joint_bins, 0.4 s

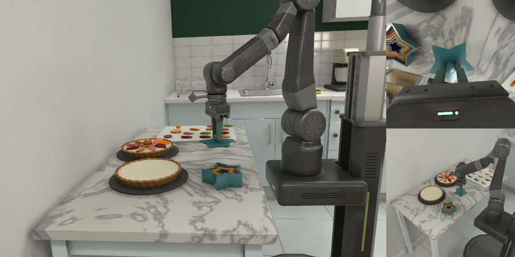R joints -21 11 112 0 57 0, 374 49 104, 0 -1 -100, 36 -93 1, 25. Torso joints 403. Base. Camera 401 1104 381, 5 -97 -23, -100 -5 -4

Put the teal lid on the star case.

75 138 116 128 129 153 42 128 128 128 128
